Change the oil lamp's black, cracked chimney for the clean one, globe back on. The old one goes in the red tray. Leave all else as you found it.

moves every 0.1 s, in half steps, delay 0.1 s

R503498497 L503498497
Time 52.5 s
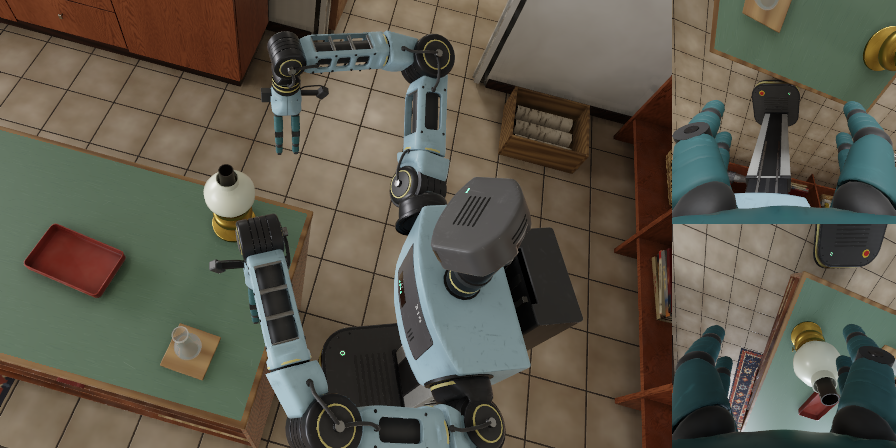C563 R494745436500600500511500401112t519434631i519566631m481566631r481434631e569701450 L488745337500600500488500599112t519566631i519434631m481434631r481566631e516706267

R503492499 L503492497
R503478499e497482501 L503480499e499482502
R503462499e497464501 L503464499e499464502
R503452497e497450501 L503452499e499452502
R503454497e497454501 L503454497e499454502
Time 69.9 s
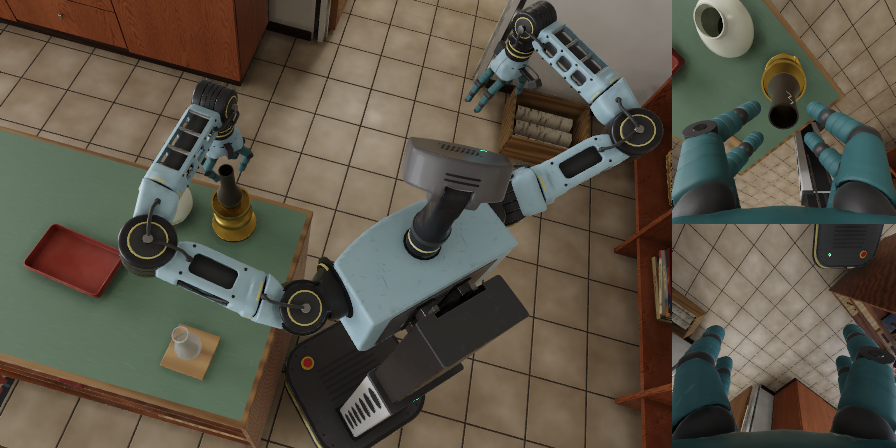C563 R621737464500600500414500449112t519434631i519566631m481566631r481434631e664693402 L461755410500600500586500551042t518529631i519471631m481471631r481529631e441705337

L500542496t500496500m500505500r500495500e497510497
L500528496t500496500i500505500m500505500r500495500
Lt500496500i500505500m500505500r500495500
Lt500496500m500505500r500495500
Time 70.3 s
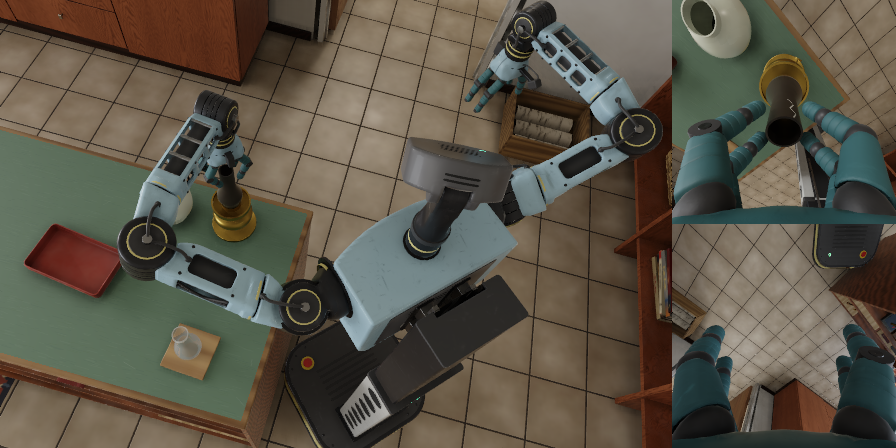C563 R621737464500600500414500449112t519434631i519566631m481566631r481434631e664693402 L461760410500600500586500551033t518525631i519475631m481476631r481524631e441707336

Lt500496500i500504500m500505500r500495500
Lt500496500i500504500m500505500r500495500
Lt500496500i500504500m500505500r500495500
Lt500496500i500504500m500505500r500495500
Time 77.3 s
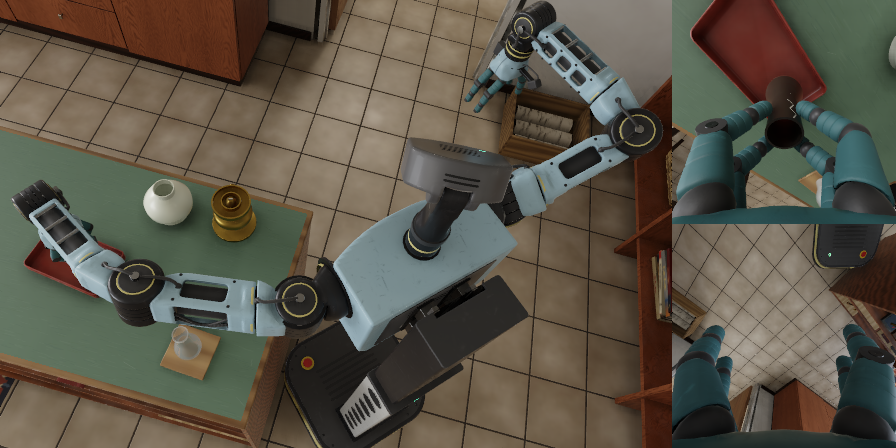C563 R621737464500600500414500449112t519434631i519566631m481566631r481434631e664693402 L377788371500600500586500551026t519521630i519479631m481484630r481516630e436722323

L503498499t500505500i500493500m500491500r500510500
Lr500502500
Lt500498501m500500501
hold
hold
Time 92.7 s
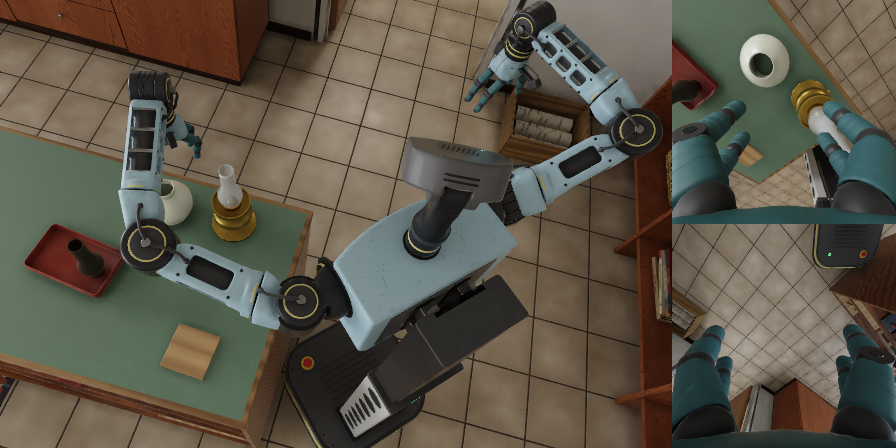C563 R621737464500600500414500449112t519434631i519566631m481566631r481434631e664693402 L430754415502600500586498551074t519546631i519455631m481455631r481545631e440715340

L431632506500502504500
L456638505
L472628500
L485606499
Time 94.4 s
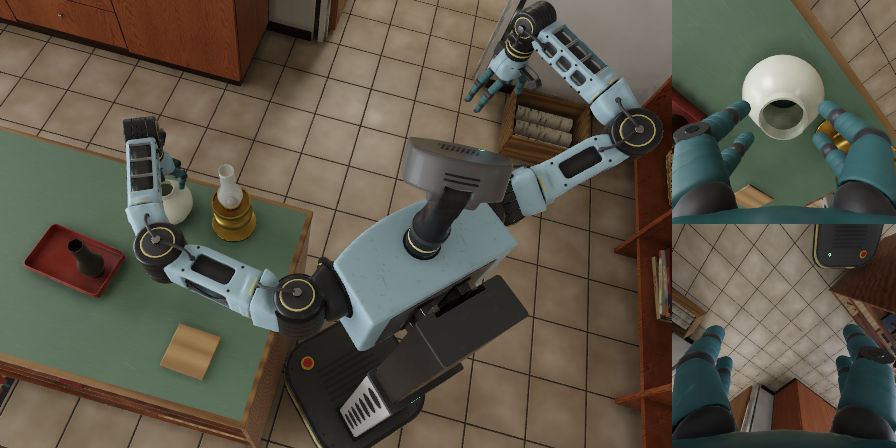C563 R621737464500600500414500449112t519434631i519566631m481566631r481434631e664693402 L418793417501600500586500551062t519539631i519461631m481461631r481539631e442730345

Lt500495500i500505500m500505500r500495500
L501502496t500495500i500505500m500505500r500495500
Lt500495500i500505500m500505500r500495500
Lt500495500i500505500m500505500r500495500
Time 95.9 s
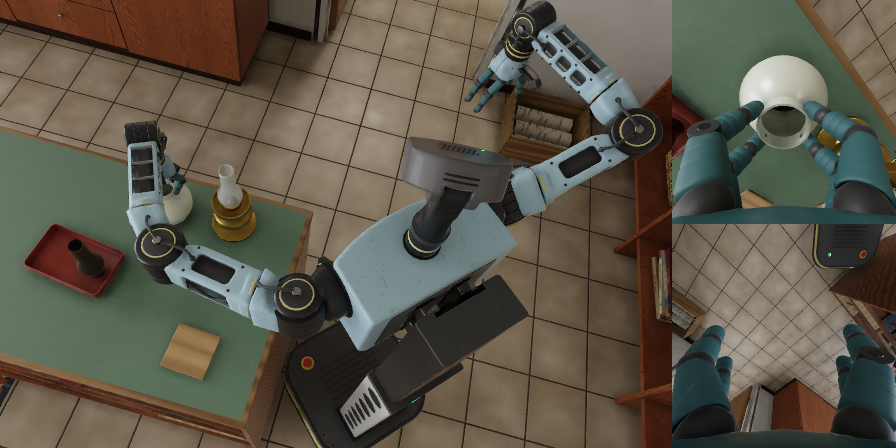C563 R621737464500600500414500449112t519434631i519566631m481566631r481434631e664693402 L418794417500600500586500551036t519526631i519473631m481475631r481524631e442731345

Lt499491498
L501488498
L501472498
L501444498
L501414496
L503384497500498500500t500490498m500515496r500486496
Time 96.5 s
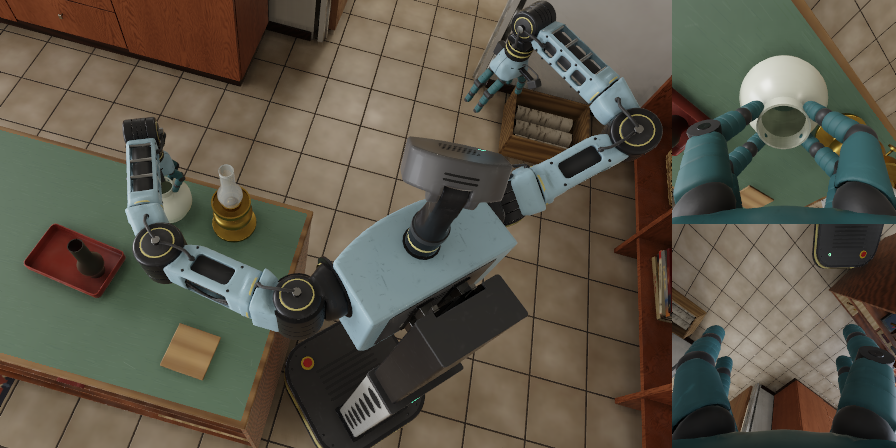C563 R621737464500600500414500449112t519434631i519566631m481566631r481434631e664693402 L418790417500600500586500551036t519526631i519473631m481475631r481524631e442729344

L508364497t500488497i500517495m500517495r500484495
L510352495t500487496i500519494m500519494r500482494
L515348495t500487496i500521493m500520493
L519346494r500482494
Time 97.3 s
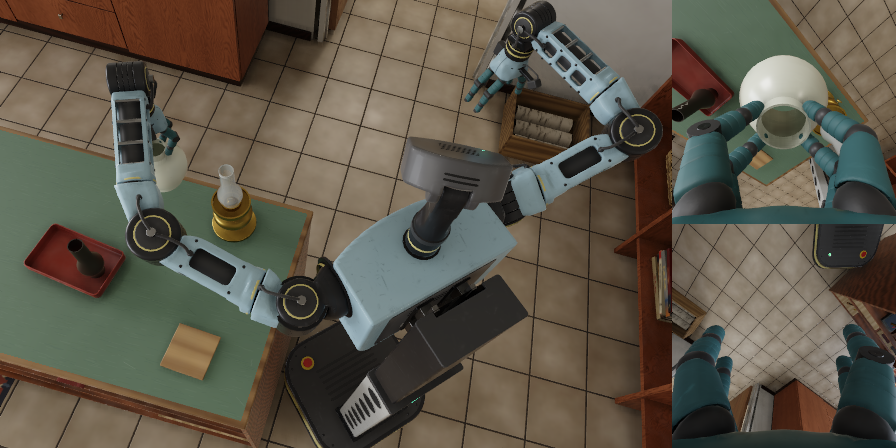C563 R621737464500600500414500449112t519434631i519566631m481566631r481434631e664693402 L422746417500600500586500551035t519525631i519474631m481475631r481524631e442713345

L571364486e525414503
L593384482e522412487
L615412479e520420475
L633442476e517428466
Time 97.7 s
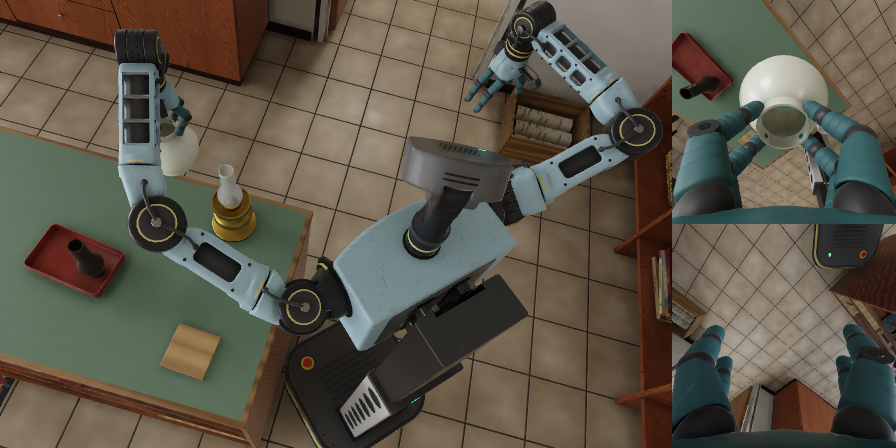C563 R621737464500600500414500449112t519434631i519566631m481566631r481434631e664693402 L436724415500600500586500551035t519525631i519474631m481475631r481524631e446698344

L643470473e515442467
L634508474e506466472
L607552478e495496479
L572592485
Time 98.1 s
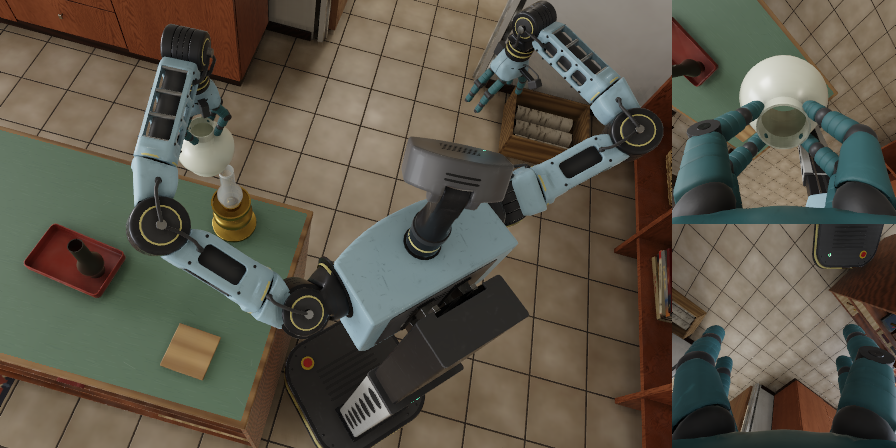C563 R621737464500600500414500449112t519434631i519566631m481566631r481434631e664693402 L455722412499600500586501551035t519525631i519474631m481475631r481524631e447692340

L538624489
L517634494
L507630494
L502616494
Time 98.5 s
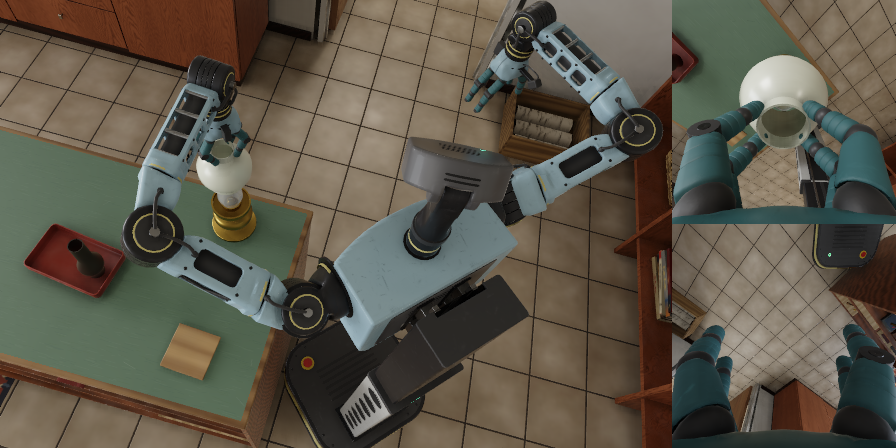C563 R621737464500600500414500449112t519434631i519566631m481566631r481434631e664693402 L461740411500600500586501551035t519525631i519474631m481475631r481524631e444696337

L502604494
L501590496
L501576496
L501556496
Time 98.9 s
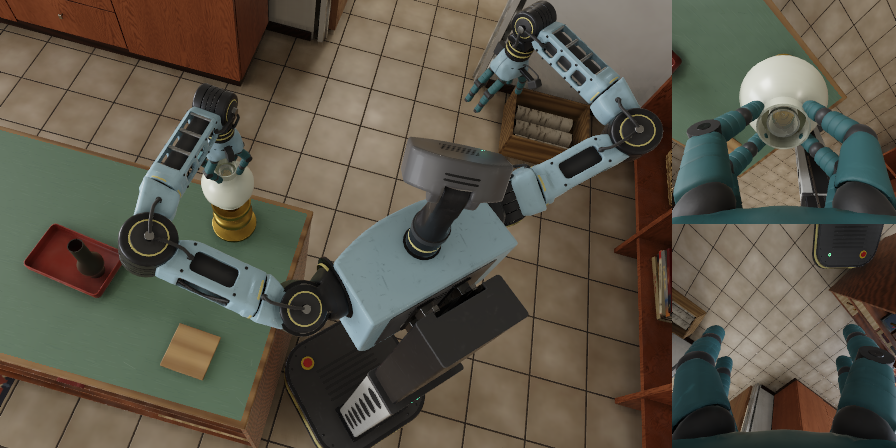C563 R621737464500600500414500449112t519434631i519566631m481566631r481434631e664693402 L461757411500600500586500551035t519525631i519474631m481475631r481524631e442703337

hold
hold
hold
hold
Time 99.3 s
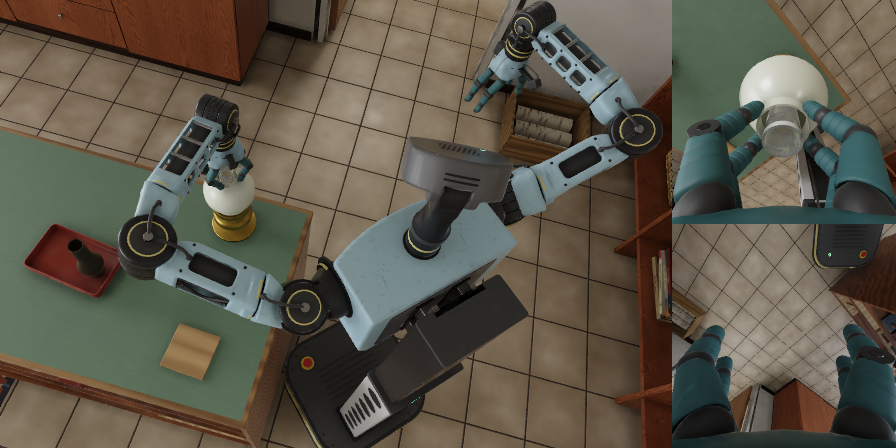C563 R621737464500600500414500449112t519434631i519566631m481566631r481434631e664693402 L462763410500600500586500551035t519525631i519474631m481475631r481524631e441706336

L499498497
hold
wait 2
L500500496
L500502496
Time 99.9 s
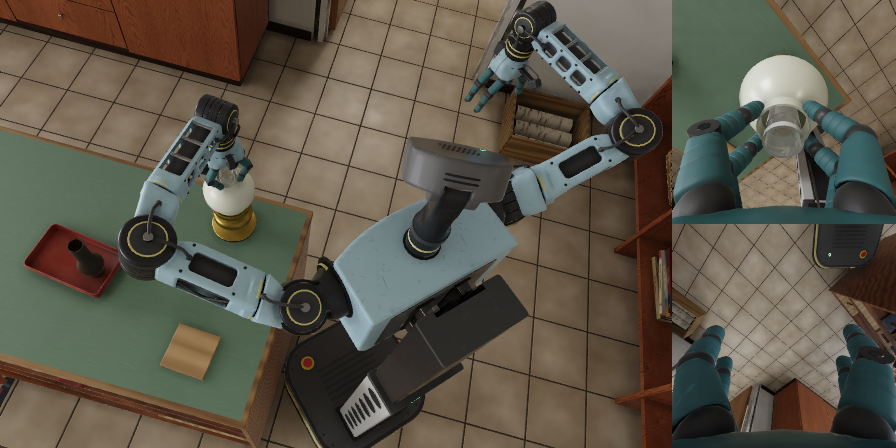C563 R621737464500600500414500449112t519434631i519566631m481566631r481434631e664693402 L461763410500600500586500551035t519525631i519474631m481475631r481524631e441706336

L500506496
L499510497
L499512497
L499514497
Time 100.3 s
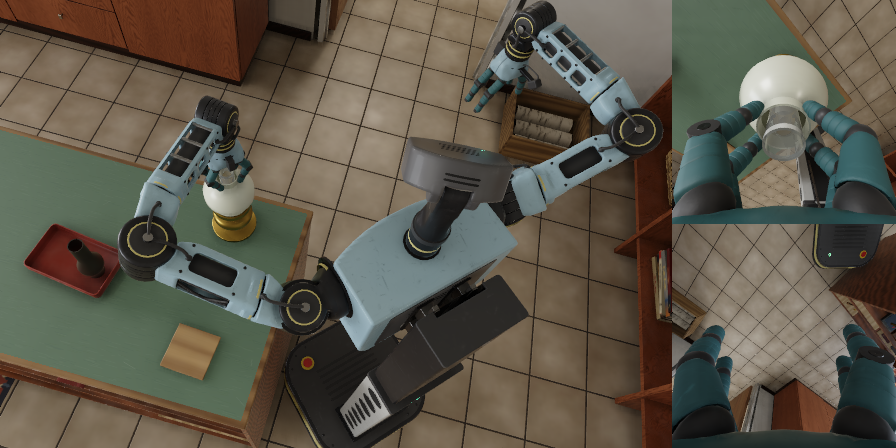C563 R621737464500600500414500449112t519434631i519566631m481566631r481434631e664693402 L461764410500600500586500551035t519525631i519474631m481475631r481524631e441706336

L501514496
L501514496
L501512496
hold
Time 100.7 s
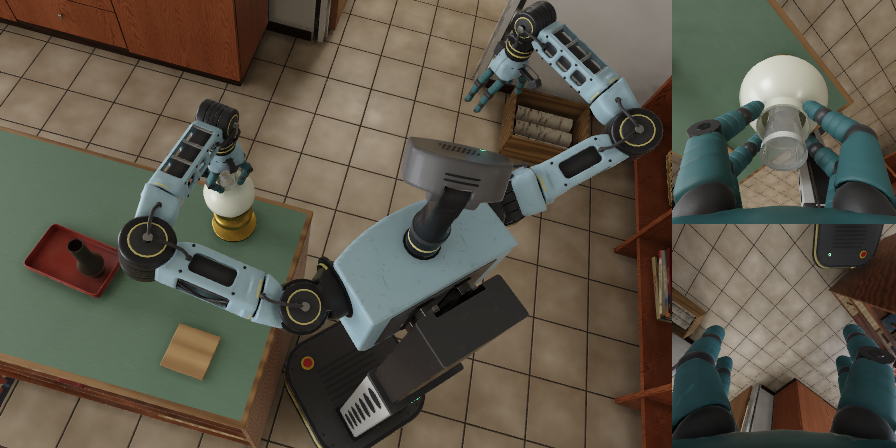C563 R621737464500600500414500449112t519434631i519566631m481566631r481434631e664693402 L461766410500600500586500551035t519525631i519474631m481475631r481524631e441707336

hold
L499498497t499488497i501520494m501519493r501481494
hold
hold
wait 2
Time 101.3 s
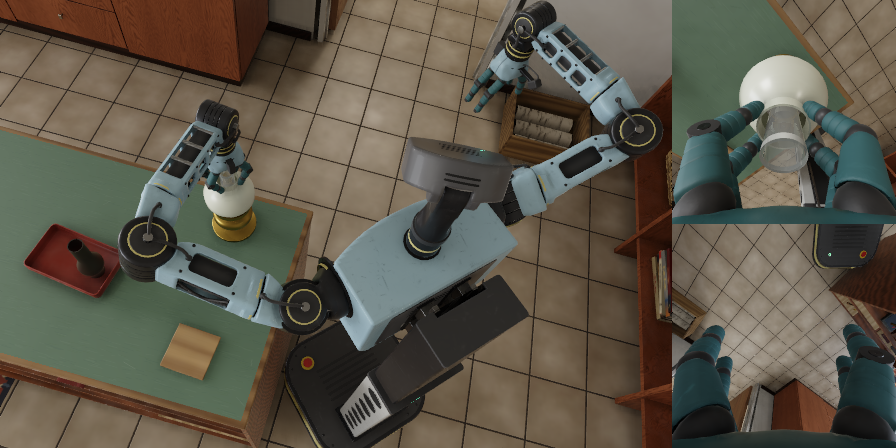C563 R621737464500600500414500449112t519434631i519566631m481566631r481434631e664693402 L461766410500600500586500551039t519527631i519472631m481473631r481526631e440707336

hold
Lt500492498i501513496m501513496r501488496
Lt500498499i500503499m500503499r500497499
Lt500502500i500498500m500498500r500502500
Lt500503500i500497500m500497500r500503500
Lt500506500i500494500m500494500r500507500
Lt500520500i500480500m500480500r500522500
Lt499521500i500479500m500479500r500523500
Lt499515500i500485500m500484500r500516500
Lt500505500i500494500
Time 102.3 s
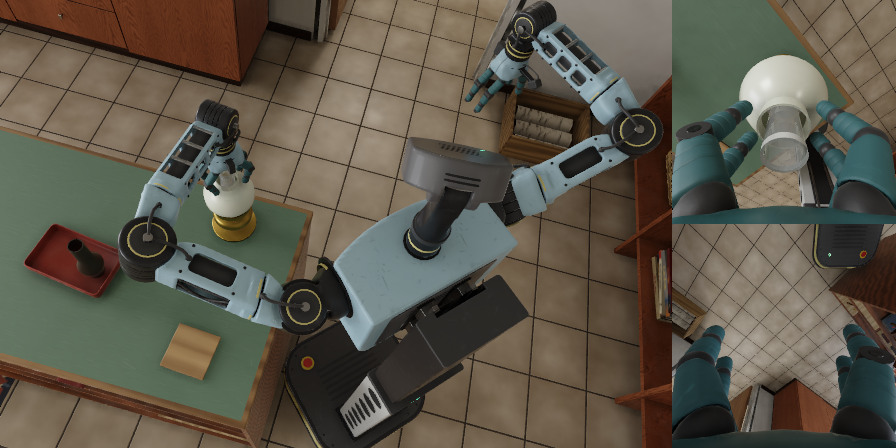C563 R621737464500600500414500449112t519434631i519566631m481566631r481434631e664693402 L461766410500600500586500551070t519543631i519458631m481459631r481541631e440707336

Li500499500
Lm500499500
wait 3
L499492497
L501472498
L501444496
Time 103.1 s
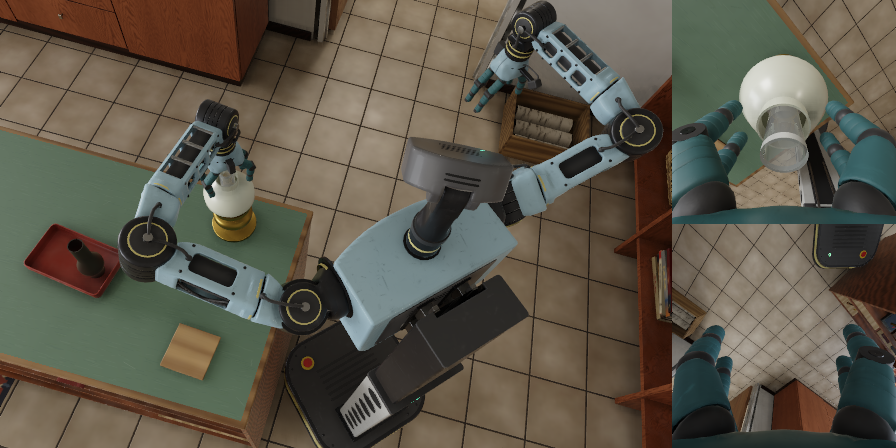C563 R621737464500600500414500449112t519434631i519566631m481566631r481434631e664693402 L461766410500600500586500551081t519548631i519452631m481452631r481548631e441707336

L501408496
L513386494
L546388485
L582408475
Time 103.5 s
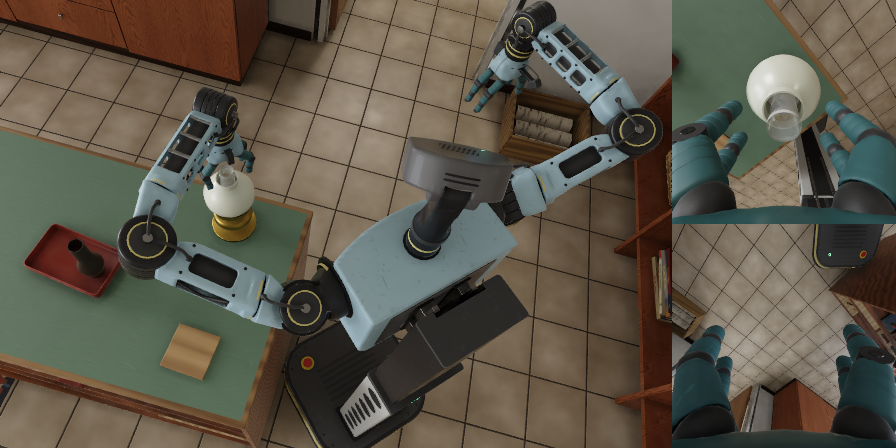C563 R621737464500600500414500449112t519434631i519566631m481566631r481434631e664693402 L462752410500600500586500551081t519548631i519452631m481452631r481548631e442702336

L615440467e518460513
L635470461e521462519
L640488459
L633498460
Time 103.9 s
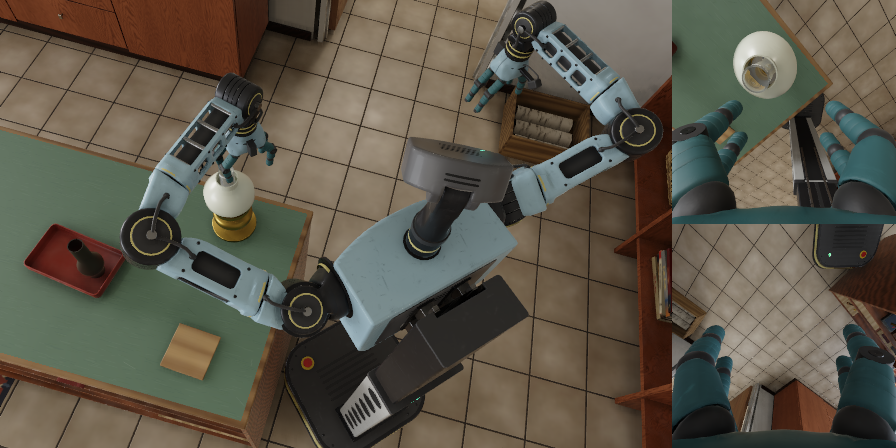C563 R621737464500600500414500449112t519434631i519566631m481566631r481434631e664693402 L476743406500600501586500551080t519548631i519452631m481452631r481548631e444697337

L609500466
L580502475
L547502484
hold
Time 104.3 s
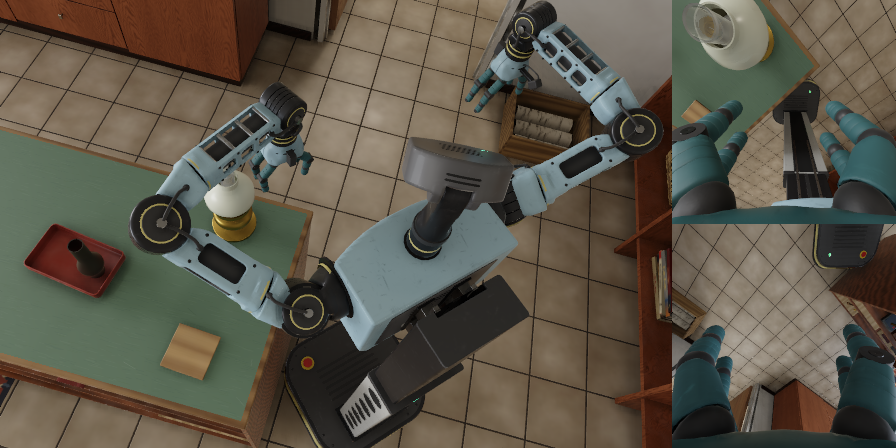C563 R621737464500600500414500449112t519434631i519566631m481566631r481434631e664693402 L495743401499600500586500551080t519548631i519452631m481452631r481548631e447693342

hold
hold
hold
hold
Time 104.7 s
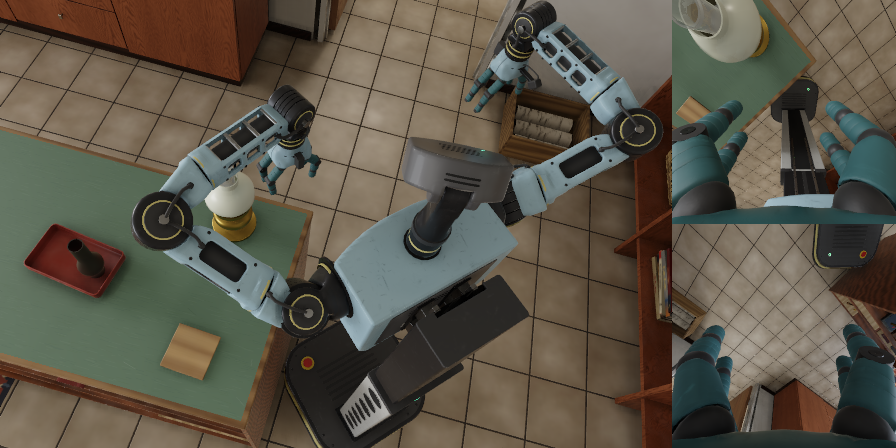C563 R621737464500600500414500449112t519434631i519566631m481566631r481434631e664693402 L498743401500600500586500551080t519548631i519452631m481452631r481548631e448693343

hold
hold
hold
hold
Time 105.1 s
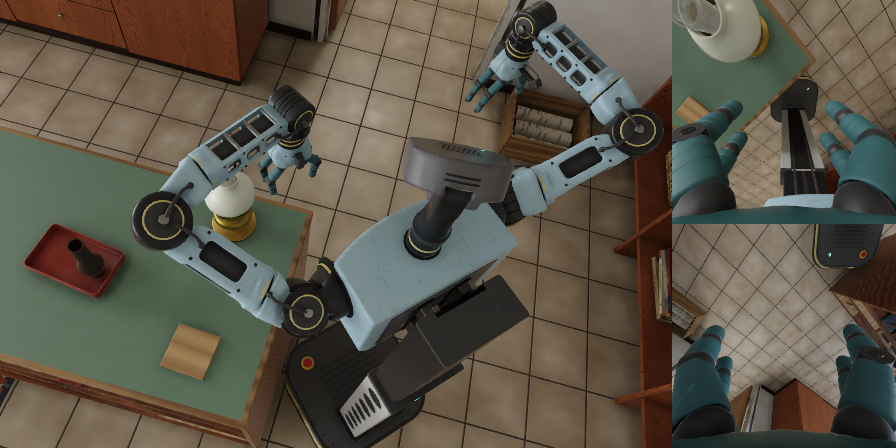C563 R621737464500600500414500449112t519434631i519566631m481566631r481434631e664693402 L498743401500600500586500551080t519548631i519452631m481452631r481548631e448693343

hold
hold
hold
hold
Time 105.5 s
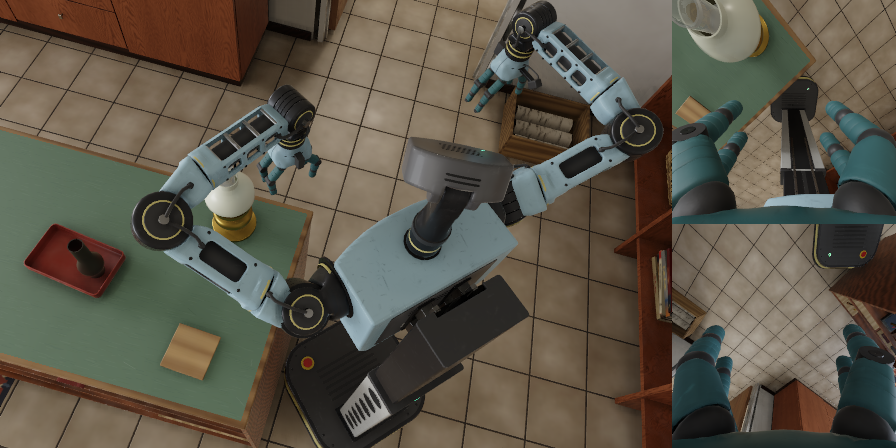C563 R621737464500600500414500449112t519434631i519566631m481566631r481434631e664693402 L498743401500600500586500551080t519548631i519452631m481452631r481548631e448693343

done
